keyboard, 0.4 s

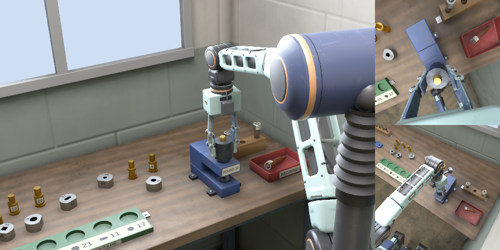R 75 714 1342, 1 100 1, 95 -1 31, 53. Base. Camera 862, -2 43 90, 100 4 0

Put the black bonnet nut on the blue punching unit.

> d1 f5 w1 x10
